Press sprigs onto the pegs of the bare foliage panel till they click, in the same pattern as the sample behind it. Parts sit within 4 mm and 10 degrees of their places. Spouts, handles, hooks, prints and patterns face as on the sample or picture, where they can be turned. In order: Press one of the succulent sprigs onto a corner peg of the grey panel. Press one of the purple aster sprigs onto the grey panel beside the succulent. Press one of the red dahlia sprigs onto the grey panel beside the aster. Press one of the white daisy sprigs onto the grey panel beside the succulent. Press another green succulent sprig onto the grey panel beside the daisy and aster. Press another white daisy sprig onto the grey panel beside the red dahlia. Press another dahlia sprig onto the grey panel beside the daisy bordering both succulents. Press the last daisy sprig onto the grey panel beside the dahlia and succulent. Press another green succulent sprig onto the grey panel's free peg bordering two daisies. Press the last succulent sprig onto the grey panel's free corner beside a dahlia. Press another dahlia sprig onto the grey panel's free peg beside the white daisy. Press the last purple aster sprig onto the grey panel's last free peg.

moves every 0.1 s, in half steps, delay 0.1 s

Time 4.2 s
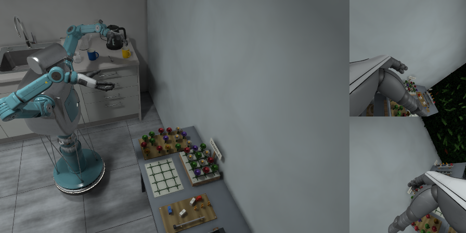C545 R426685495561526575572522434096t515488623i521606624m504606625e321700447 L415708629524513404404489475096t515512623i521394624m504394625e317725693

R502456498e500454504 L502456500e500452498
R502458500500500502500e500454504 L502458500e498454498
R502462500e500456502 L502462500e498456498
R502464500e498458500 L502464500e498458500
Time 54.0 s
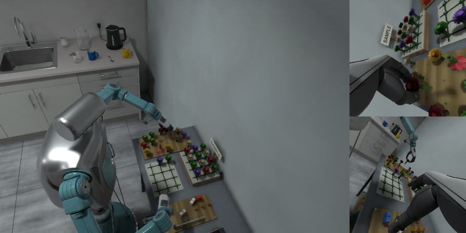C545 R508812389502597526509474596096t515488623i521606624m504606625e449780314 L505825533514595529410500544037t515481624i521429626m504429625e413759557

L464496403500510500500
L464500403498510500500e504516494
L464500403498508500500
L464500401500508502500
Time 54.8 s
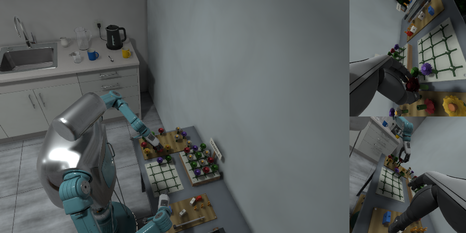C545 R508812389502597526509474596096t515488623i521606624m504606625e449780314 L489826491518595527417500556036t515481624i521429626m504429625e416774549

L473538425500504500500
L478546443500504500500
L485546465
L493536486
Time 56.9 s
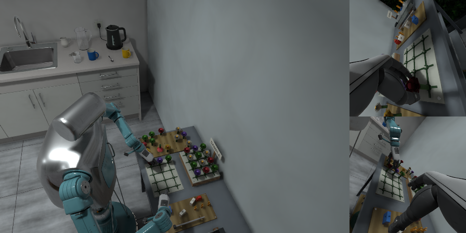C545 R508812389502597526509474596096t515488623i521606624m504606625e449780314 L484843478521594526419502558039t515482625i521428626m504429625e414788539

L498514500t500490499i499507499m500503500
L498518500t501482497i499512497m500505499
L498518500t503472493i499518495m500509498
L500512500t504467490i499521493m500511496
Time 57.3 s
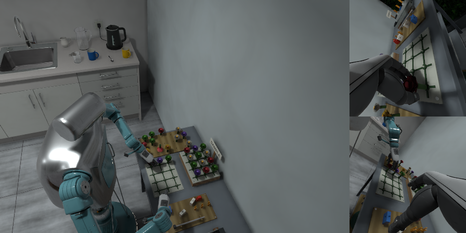C545 R508812389502597526509474596096t515488623i521606624m504606625e449780314 L484846477521594526419502558021t516471623i521436624m504433624e413789538

L500500500t501485495i500512496m500506498
L500484500t499499501i500505500m500502501
L500472500t500502502
L500480500t500499500i500506499m500501501
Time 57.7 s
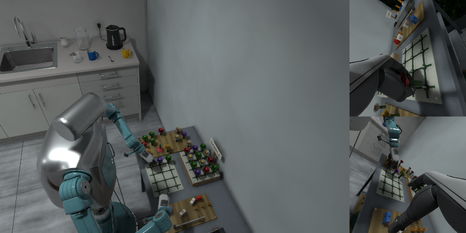C545 R508812389502597526509474596096t515488623i521606624m504606625e449780314 L484843477521594526419502558010t515465622i521441624m504439624e413788539

Lt501494499i500507499m500503500
Lt501492498m500504499
hold
Lt502490497i499508497m500503499
Lt502487496i499510496m500503499
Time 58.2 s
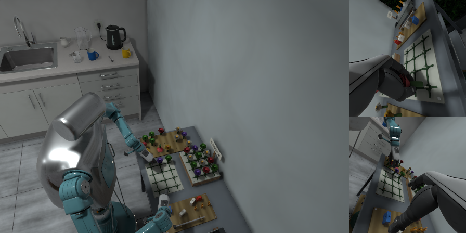C545 R508812389502597526509474596096t515488623i521606624m504606625e449780314 L484842477521594526419502558009t515466623i521442624m504441624e414788539

L500500500500500498500t503483495i499512496m500504499
L502506500504500492500
L502510502511500486500t503483494i500513495m500504499
L500512502515500485500m501505499e491514486
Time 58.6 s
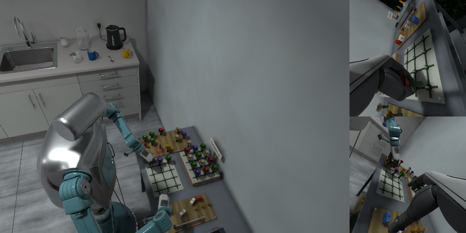C545 R508812389502597526509474596096t515488623i521606624m504606625e449780314 L484843477525593528419504558007t515465623i521442624m504442624e412789538

L500512502517500483500m501505498e491514484
L502514500515500483500
L502514500513500484500
L500508502508500492500
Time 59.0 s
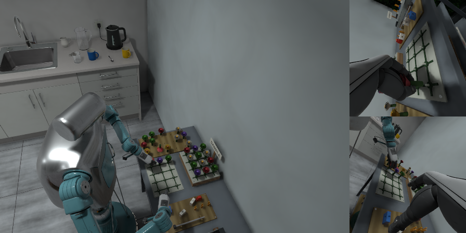C545 R508812389502597526509474596096t515488623i521606624m504606625e449780314 L485846478536585538419508559007t515465623i522443624m505442624e410792535

hold
hold
hold
L500500500500498496500
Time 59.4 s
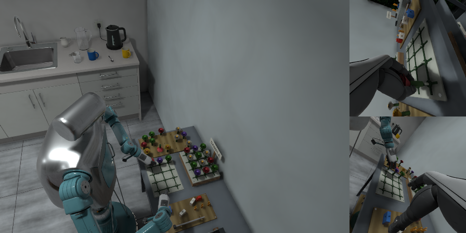C545 R508812389502597526509474596096t515488623i521606624m504606625e449780314 L485846478537584540420508559007t515465623i522443624m505442624e409793534

L498502502500498492500
L498506502498500492500
L498508500
L500510500500500498500
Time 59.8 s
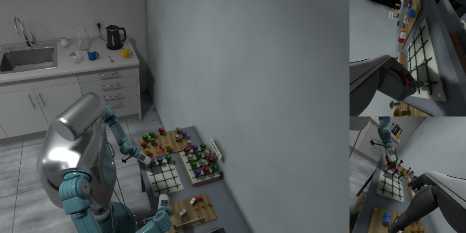C545 R508812389502597526509474596096t515488623i521606624m504606625e449780314 L485847479541582539420512558007t515465623i522443624m505442624e407793534

L500512500
L500512500
L500512500
L500512500
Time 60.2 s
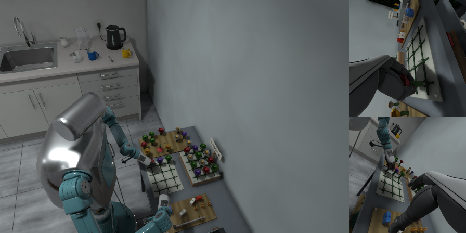C545 R508812389502597526509474596096t515488623i521606624m504606625e449780314 L485850479541582540420512558007t515465623i522443624m505442624e407794533

L500508500
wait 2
Lt502489497i498509497m500503499
Lt501497499i500502499m500501499
Lt500501500i500499500m500499500
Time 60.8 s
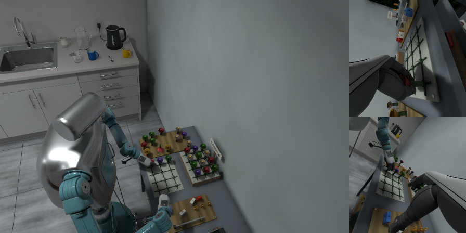C545 R508812389502597526509474596096t515488623i521606624m504606625e449780314 L485851479541582540420512558008t515465623i521443624m505442624e407794533

Lt500501500i501499500m500499500
Lt500502500i500498500m500498500
Lt500502500i500498500m500497500
Lt500508500i500491500m500491500
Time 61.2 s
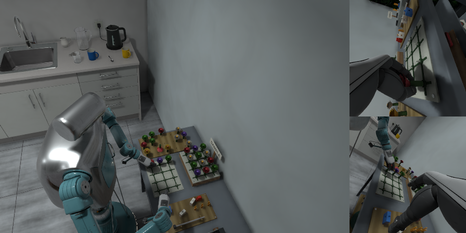C545 R508812389502597526509474596096t515488623i521606624m504606625e449780314 L485851479541582540420512558012t515468623i522440624m505440624e407794533

Lt500514501i500486501m500486501
Lt500517501i499482501m500483501
hold
hold
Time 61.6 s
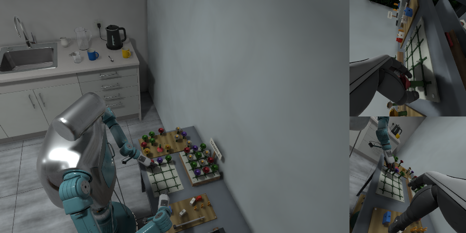C545 R508812389502597526509474596096t515488623i521606624m504606625e449780314 L485851479541582540420512558045t515483624i522423625m505423625e407794533

Li500497500m500497500
hold
Li500499500
hold
L500498500
hold
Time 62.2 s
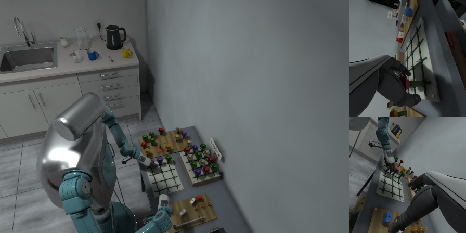C545 R508812389502597526509474596096t515488623i521606624m504606625e449780314 L485850479541582540420512558051t515486624i521420625m505420625e407794533

hold
L500498500
hold
hold
hold
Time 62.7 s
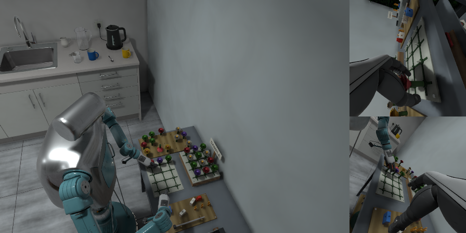C545 R508812389502597526509474596096t515488623i521606624m504606625e449780314 L485850479541582540420512558051t515486624i521420625m505420625e407794533

L500496500498500502500
L500488498494502510500
L502480498489502520500
L502476498487502526500
L502476498485502525500
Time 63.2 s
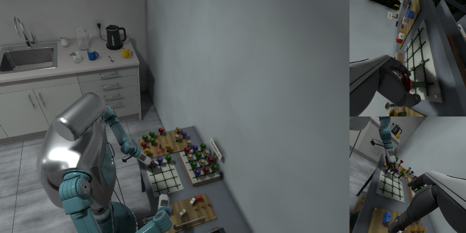C545 R508812389502597526509474596096t515488623i521606624m504606625e449780314 L485847478534588535419508559051t515486624i521420625m505420625e411791536

L500478498485500523500
L500480498489500520500
L500488500494502512500
L500496500
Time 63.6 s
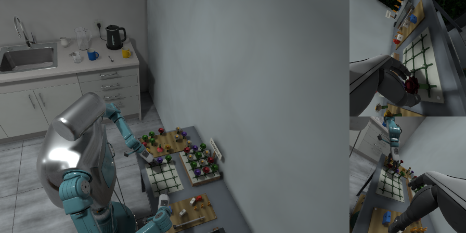C545 R508812389502597526509474596096t515488623i521606624m504606625e449780314 L484843477519594526419500559051t515486624i521420625m505420625e415787539

hold
Lt500496500i500504500m500503500
Lt500495500i500505500m500505500
Lt500495500i500505500
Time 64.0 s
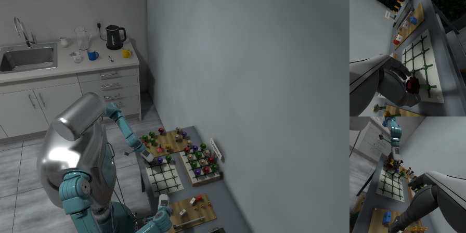C545 R508812389502597526509474596096t515488623i521606624m504606625e449780314 L484843477519595526419500559046t515484624i521423625m505422625e415787539

Lt500496500i500505500m500504500
Lt500501500i500505500m500504500
Li500502500m500504500
Li500500499m500504500
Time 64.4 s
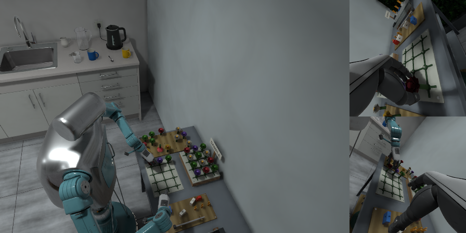C545 R508812389502597526509474596096t515488623i521606624m504606625e449780314 L484843477519595526419500559041t515484624i521427626m505427625e415787539

Li500499500m500504500
Lm500504500
Lt500496500i500501500m499500500
Lt501483498i499510498m500503499
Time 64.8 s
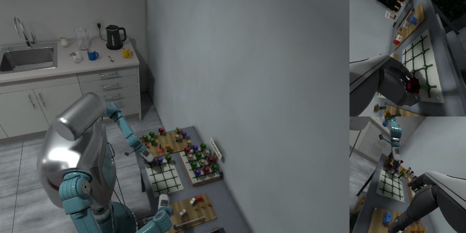C545 R508812389502597526509474596096t515488623i521606624m504606625e449780314 L484843477519595526419500559041t515485624i521426626m504430625e415787539

Lt502471493i499517495m500507497
Lt503468491i499519495m500510496
Lt502478495i500514497m500508498
Lt502478495i500515497m501509498
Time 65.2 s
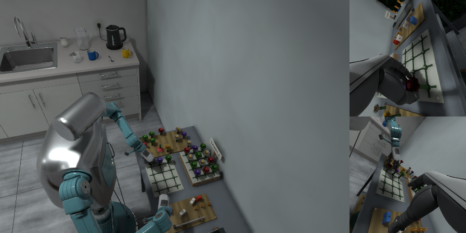C545 R508812389502597526509474596096t515488623i521606624m504606625e449780314 L484843477519595526419500559036t515480624i521428625m504430624e415787539

hold
Lt502477494
L500504500t502472492i498519495m500510497
L498510502t503469490i498521493m500511496
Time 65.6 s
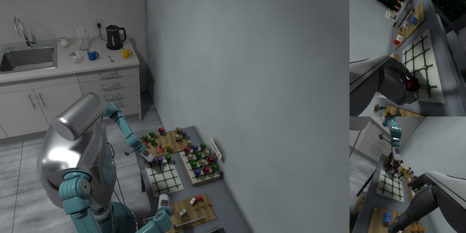C545 R508812389502597526509474596096t515488623i521606624m504606625e449780314 L484843477519595526419500559035t515480624i522429625m504431625e415787539

L498518502t503468490
L498520502
L498524502i499520494
hold
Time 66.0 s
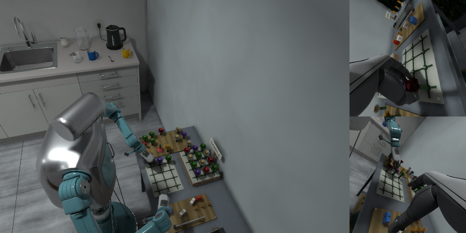C545 R508812389503597526509474596096t515488623i521606624m504606625e449780314 L484843477520595526419501559035t513481624i521430625m503431624e415788539

L498518504
L498504504
L498494504
L500492504
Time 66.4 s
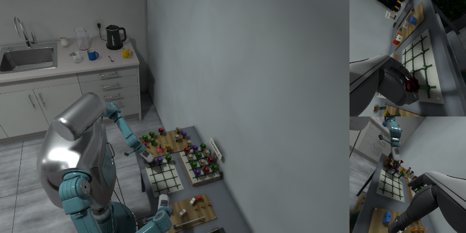C545 R508812389502597526509474596096t515488623i521606624m504606625e449780314 L484843477519595526419500559035t514481624i521430625m504431624e415787539

Lt503471492i500518495m501509497
Lt503469491i500520494m501511497
Lm501511496
Li499521493
Lt501470491
Lt500480495i498514496m500508497
L500500500t500495499i499503499m500502499
L500502500t500501500i500499500m500499500
Lt500501500i500499500m500498500
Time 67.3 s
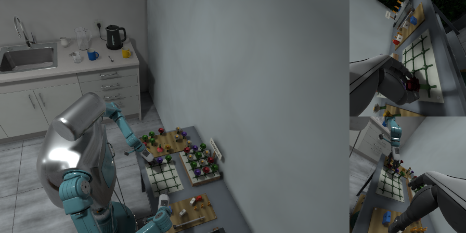C545 R508812389502597526509474596096t515488623i521606624m504606625e449780314 L484843477519595526419500559037t515481624i522428625m504430625e415787539

L500500502t500501500i500498500m500497500
L500498500t500502500i500498500m500497500
L504492504t500506500i500493500m500492501
L510476512t500509500i500491500m500491501
L519464527500498500500t500505500i499494500m500492500
